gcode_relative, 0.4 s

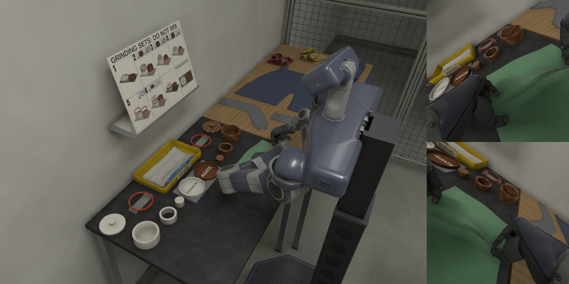R 313 -393 18, 1 14 -99, 100 -3 1, 0, tips 15 34 124, 17 49 124, 7 45 62, -10 43 56, -22 42 51. L 316 -203 15, 0 -15 -99, -100 2 0, 32, tips 14 -12 124, 15 -74 125, 6 -44 71, -10 -40 63, -21 -39 57. Base. Camera -92 982 1170, 38 -68 -63, -87 -49 1

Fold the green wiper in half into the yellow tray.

T2 G91 G1 X0.0 Y0.0 Z0.0 A0.0 B0.0 C0.0 S9.0
T2 M100 (thumb) -0.4 -4.4 -1.1
T2 M100 (index) 0.5 3.6 -0.8
T2 M100 (middle) 0.0 0.0 -3.8
T2 M100 (ring) 0.0 0.0 -2.7
T2 M100 (little) 0.2 -1.0 -1.8
